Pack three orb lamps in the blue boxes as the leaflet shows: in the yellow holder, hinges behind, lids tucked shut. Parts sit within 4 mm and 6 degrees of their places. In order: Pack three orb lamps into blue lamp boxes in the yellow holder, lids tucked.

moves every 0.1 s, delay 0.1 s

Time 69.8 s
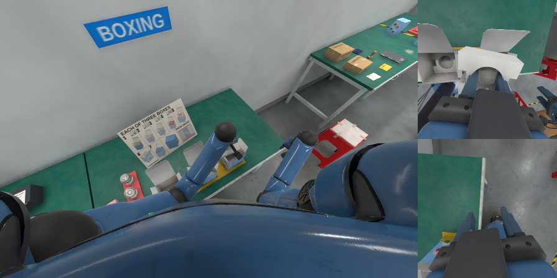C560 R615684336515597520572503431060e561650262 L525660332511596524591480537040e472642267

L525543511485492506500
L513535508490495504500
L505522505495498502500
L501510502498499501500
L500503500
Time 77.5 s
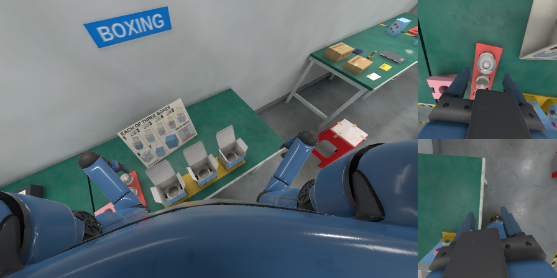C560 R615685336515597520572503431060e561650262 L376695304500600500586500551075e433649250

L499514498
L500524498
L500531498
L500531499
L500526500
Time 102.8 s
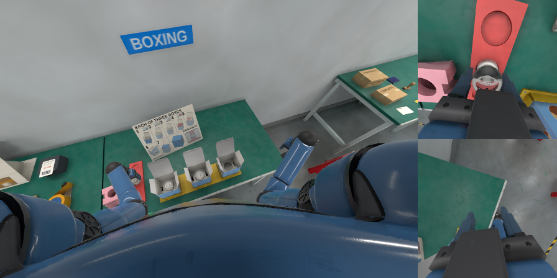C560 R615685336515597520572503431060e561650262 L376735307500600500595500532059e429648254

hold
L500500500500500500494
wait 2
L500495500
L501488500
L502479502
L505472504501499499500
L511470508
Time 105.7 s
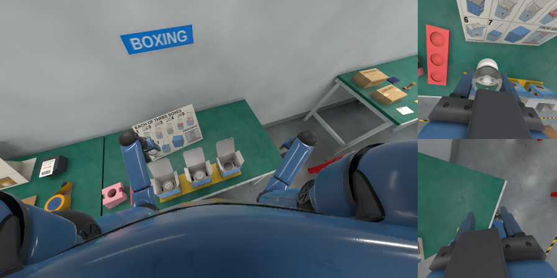C560 R615685336515597520572503431060e561650262 L423682336508597521593485535059e442650251

L551470505505501498500
L552473500504500498500
L552476494
L554482490
L556488487
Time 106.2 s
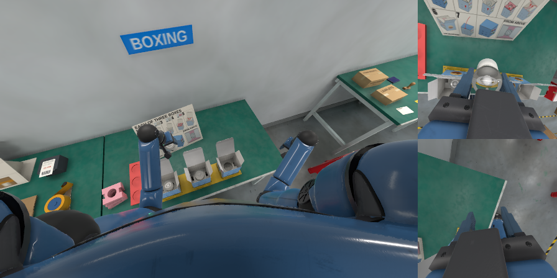C560 R615685336515597520572503431060e561650262 L452666337510595529592480533059e446650251

L557494486
L557499486499500499500
L556505488497500499500
L556510489496500500500
L555515493495500501500
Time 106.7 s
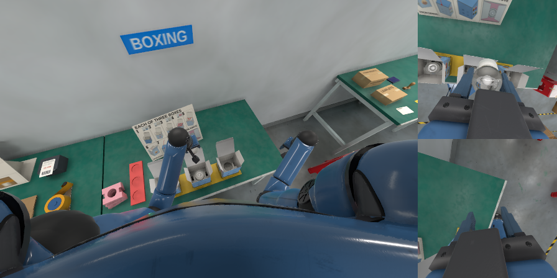C560 R615685336515597520572503431060e561650262 L482665331511596527592480533059e451650251

L554520497493501502500
L552525500492501502500
L550528501492501502500
L549530502492501502500
L547532502492501503500
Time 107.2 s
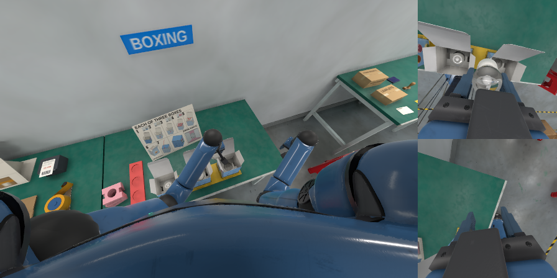C560 R615685336515597520572503431060e561650262 L512677329507599514593489535059e462647260

L541534501493502503500
L535534501494502503500
L524526500495501503500
L514516500497501502500
L506507500
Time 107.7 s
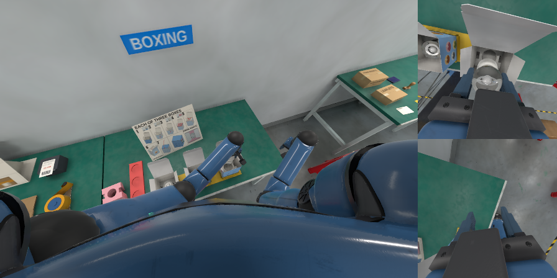C560 R615685336515597520572503431060e560650262 L532695329500600501594500533059e477639271

hold
hold
hold
L500499500
hold
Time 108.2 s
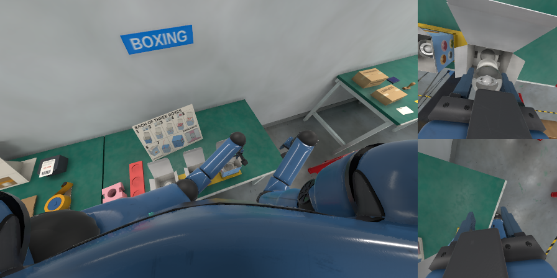C560 R615685336515597520572503431060e561650262 L534697329500600500595500532059e478638272

hold
hold
L500505499
L501514498500500499500
L501526498
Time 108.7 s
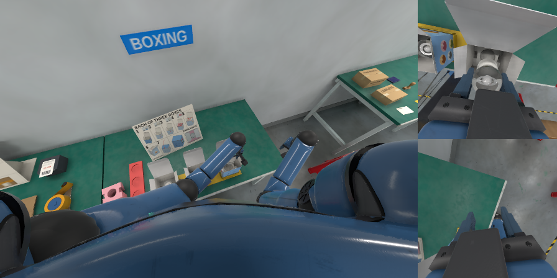C560 R615685336515597520572503431060e561650262 L534698329500600500595500532059e478638272

L500536499
L500538500500500500500
L500536500
L500527500
L500519499
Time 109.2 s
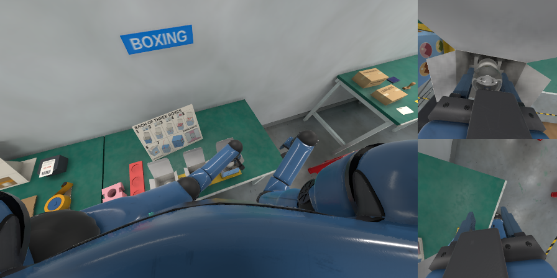C560 R615685336515597520572503431060e561650262 L534717329500600500595500532059e480636274

L500515500
L500514500
L500512500
L501510500500500500512
L500507500
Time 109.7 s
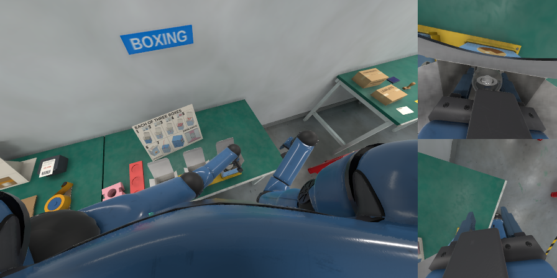C560 R615685336515597520572503431060e561650262 L534727329500600500595500532059e484633278

hold
hold
hold
hold
hold
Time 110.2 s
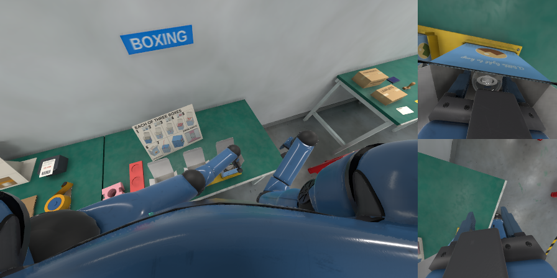C560 R615685336515597520572503431060e561650262 L534729329500600500595500532071e485631279

L500500499
hold
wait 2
L500492500
L500482500
L500468500
